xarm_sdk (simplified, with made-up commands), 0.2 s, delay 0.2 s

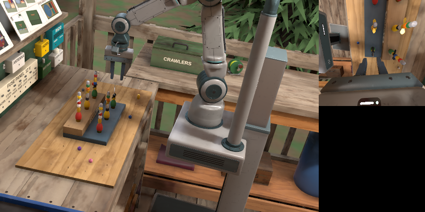R 442 70 184, 0 0 -100, 98 21 0, 29. Base. Camera 0 1448 865, 16 -86 -48, -96 -25 14
arm.set_servo_cartesian([442.2, 69.7, 183.8, 180.0, -0.1, 102.3])
arm.set_gripper_position(222)
base.move(0.0, 0.0, 0.0)

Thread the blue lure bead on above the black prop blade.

arm.set_servo_cartesian([393.7, 79.5, 146.5, 180.2, -0.4, 114.9])
